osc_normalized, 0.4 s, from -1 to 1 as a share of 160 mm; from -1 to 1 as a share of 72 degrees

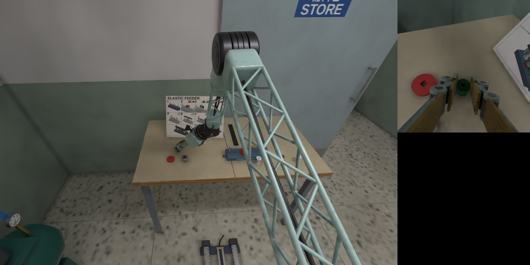R 944 288 842, 34 60 -73, 87 -50 0, 28. Camera 65 205 1670, 78 -5 -63, -6 -100 0

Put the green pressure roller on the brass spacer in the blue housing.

[-0.018, -0.127, 0.260, 0.002, 0.004, 0.012, 0.72]
